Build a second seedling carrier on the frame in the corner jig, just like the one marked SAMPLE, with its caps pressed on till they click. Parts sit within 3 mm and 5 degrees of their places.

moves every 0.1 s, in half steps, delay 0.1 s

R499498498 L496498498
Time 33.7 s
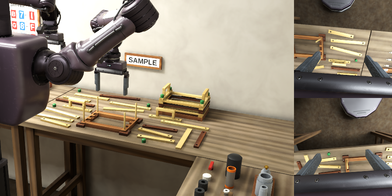C519 R469624604500600500406500534110e497537535 L395610667500600500406500534110e328532630

R499494498 L496496498
R496484498e499484506 L499486498e504488502
R496472498e499470506 L499470498e505472504
R499460498e499460506 L499458498e506462501
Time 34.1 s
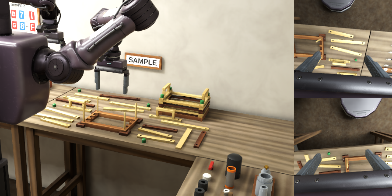C519 R469620604500600500406500534110e496533535 L395607667500600500406500534110e328528630

R498450497e497456502 L498452497e506458498
R496448498e497454502 L496448498e506458498
R497454500e499458506 L496454498e506460501
R499458498e499458506 L497460500e504462502
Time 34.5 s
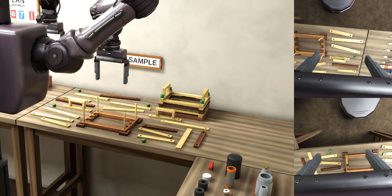C519 R469610604500600500406500534110e496524535 L395596667500600500406500534110e329519629

R499460498e499458506 L497462500e504462502
R497460500e499458506 L499462498e504462502
R496462498e500460507 L498462497e504462502
R498460497e499458506 L496460498e504462502
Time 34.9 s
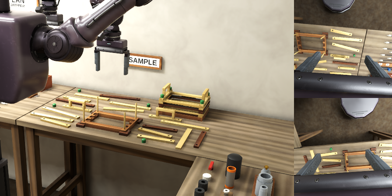C519 R469601604500600500406500534110e496515535 L395587667500600500406500534110e329510629

R498458497e499458506 L496458498e504462502
R497458500e499458506 L498458497e504462502
R497460500e499458506 L498460497e504462502
R498466497e500460507 L497466500e503464505
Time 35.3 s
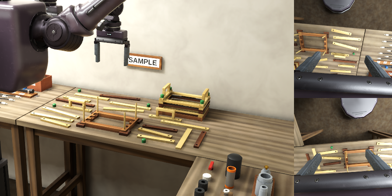C519 R469592604500600500406500534110e496506535 L395578667500600500406500534110e329501629

R498476497e502466510 L497478500e503472508
hold
hold
hold
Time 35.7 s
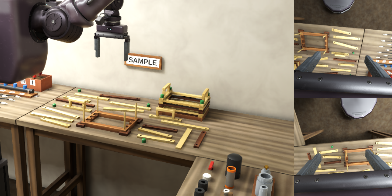C519 R469589604500600500406500534110e497502535 L395576667500600500406500534110e328497630

L498494497
hold
hold
B503499500
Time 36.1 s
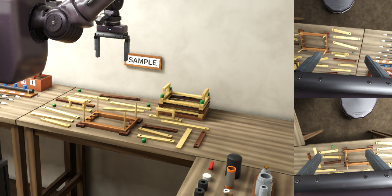C519 R469589604500600500406500534110e497502535 L395575667500600500406500534110e328497630

B509496500
B516493500
B522490500
B528487499
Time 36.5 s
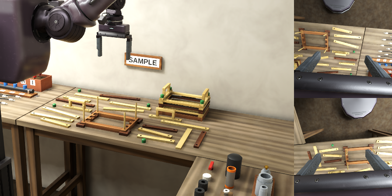C519 R474589608500600500406500534110e501502541 L399575671500600500406500534110e334497635

B533485499
R500498497 B538484499
B541482499
L496498498 B544481499
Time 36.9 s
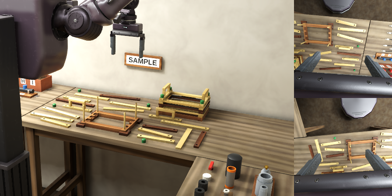C519 R487589622500600500406500534110e514502553 L412575685500600500406500534110e346497648

B546480500
B547479500
B548479499
B548479499
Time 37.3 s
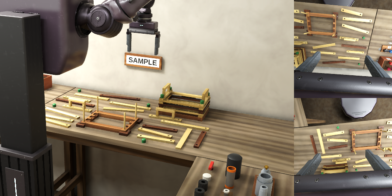C519 R503589638500600500406500534110e530502569 L428575702500600500406500534110e362497665

B546479499
B543480499
B540482499
B537484500
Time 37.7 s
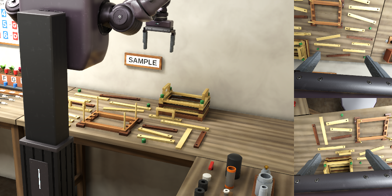C519 R519589653500600500406500535110e545502584 L445575717500600500406500535110e377497680

B533486500
B527488499
B522491499
B516493500
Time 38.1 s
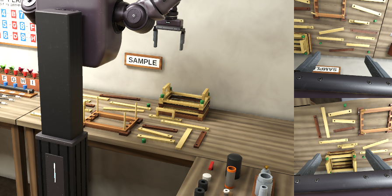C519 R528589663500600500406500535110e553502592 L453576726500600500406500535110e385497689

B509496500
hold
hold
hold
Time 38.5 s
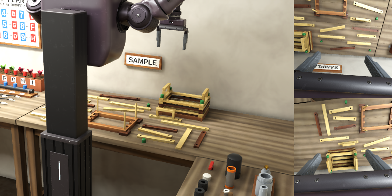C519 R530589665500600500406500535110e556502596 L456575728500600500406500535110e388497692

hold
hold
hold
hold
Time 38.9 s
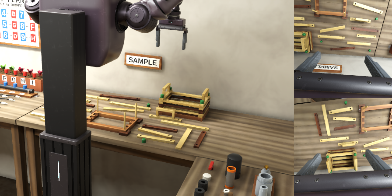C519 R530589665500600500406500535110e556502596 L456575729500600500406500535110e389497692

hold
hold
E503501
E519504
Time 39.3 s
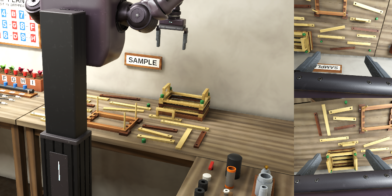C519 R530589665500600500406500535110e556502596 L456575729500600500406500535110e389497692

E542509
E558513
E555512
hold
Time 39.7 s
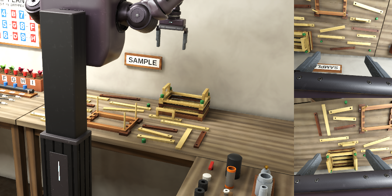C519 R530589665500600500406500535110e556502596 L456575729500600500406500535110e389497692

hold
hold
L497500499
hold
hold
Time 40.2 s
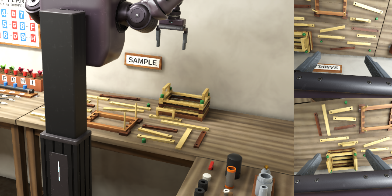C519 R530589665500600500406500535110e556502596 L456575729500600500406500535110e389497692

hold
hold
R499498498
R506498498502502499500
R512498498502506499500
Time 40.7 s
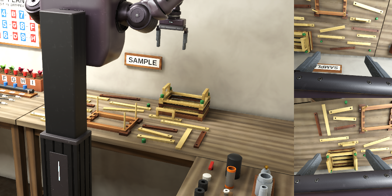C519 R531589665500600501406500535110e557502595 L456575729500600500406500535110e389497692

R518496496502506499500e498498490
R523496494504508499500e498498484
R527496492506510500500e501504478
R533496490506512500500e502506476
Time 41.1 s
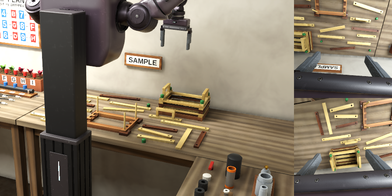C519 R536588664500600503409499541110e557503591 L456575729500600500406500535110e389497692

R536496489506514500500e501508474
R538498488506514500500e502510471
R542500487507514502500e501514470
R541504485507516502500e503518467
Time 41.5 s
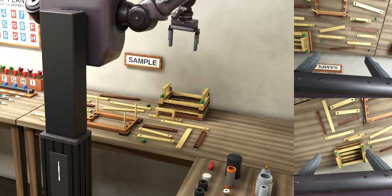C519 R545588662500600509414495551110e558506583 L456575729500600500406500535110e389497693

R540506481507516502500e505522466
R539510479508516504500e505526466
R535514480508514505500e505528466
R531520480507514506500
